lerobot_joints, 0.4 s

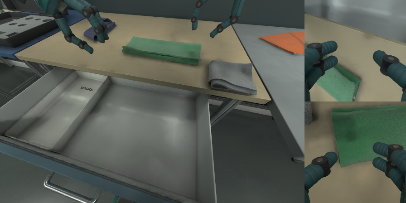R joints 79 31 -54 63 80 -82 -45, 584 -45 252, 4 29 -96, 2 96 29, 48, tips 0 -33 146, 12 32 147, -12 32 147. L joints 40 69 -31 99 -76 75 124, 432 256 239, -2 -56 -83, -12 82 -55, 48, tips 0 33 145, 12 -32 147, -12 -32 147. Torso joints 478. Base. Head 15 54. Camera 179 19 372, 57 15 -81, 26 -97 0
{"right_j1.pos": 79.2, "right_j2.pos": 30.5, "right_j3.pos": -54.0, "right_j4.pos": 63.4, "right_j5.pos": 80.3, "right_j6.pos": -81.7, "right_j7.pos": -44.9, "right_grip.pos": 38, "right_thumb_x.pos": 0.0, "right_thumb_y.pos": -33.2, "right_thumb_z.pos": 145.8, "right_index_x.pos": 11.5, "right_index_y.pos": 31.5, "right_index_z.pos": 146.6, "right_middle_x.pos": -11.5, "right_middle_y.pos": 31.8, "right_middle_z.pos": 146.6, "left_j1.pos": 39.9, "left_j2.pos": 68.7, "left_j3.pos": -31.0, "left_j4.pos": 99.3, "left_j5.pos": -76.4, "left_j6.pos": 75.4, "left_j7.pos": 124.4, "left_grip.pos": 38, "left_thumb_x.pos": 0.0, "left_thumb_y.pos": 33.2, "left_thumb_z.pos": 145.2, "left_index_x.pos": 11.5, "left_index_y.pos": -31.9, "left_index_z.pos": 146.6, "left_middle_x.pos": -11.5, "left_middle_y.pos": -32.2, "left_middle_z.pos": 146.8, "t1.pos": 477.7, "forward.pos": 0.0, "left.pos": 0.0, "turn_left.pos": 0.0, "pan.pos": 14.9, "tilt.pos": 53.9}

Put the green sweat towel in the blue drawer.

{"right_j1.pos": 79.2, "right_j2.pos": 30.6, "right_j3.pos": -54.0, "right_j4.pos": 63.5, "right_j5.pos": 80.4, "right_j6.pos": -81.7, "right_j7.pos": -45.0, "right_grip.pos": 38, "right_thumb_x.pos": 0.0, "right_thumb_y.pos": -33.5, "right_thumb_z.pos": 145.9, "right_index_x.pos": 11.5, "right_index_y.pos": 31.8, "right_index_z.pos": 146.6, "right_middle_x.pos": -11.5, "right_middle_y.pos": 32.1, "right_middle_z.pos": 146.6, "left_j1.pos": 60.3, "left_j2.pos": 55.7, "left_j3.pos": -41.7, "left_j4.pos": 80.5, "left_j5.pos": -88.5, "left_j6.pos": 83.2, "left_j7.pos": 121.7, "left_grip.pos": 38, "left_thumb_x.pos": 0.0, "left_thumb_y.pos": 33.4, "left_thumb_z.pos": 145.2, "left_index_x.pos": 11.5, "left_index_y.pos": -32.1, "left_index_z.pos": 146.6, "left_middle_x.pos": -11.5, "left_middle_y.pos": -32.3, "left_middle_z.pos": 146.8, "t1.pos": 477.7, "forward.pos": -0.1, "left.pos": 0.0, "turn_left.pos": 0.0, "pan.pos": 14.9, "tilt.pos": 53.8}
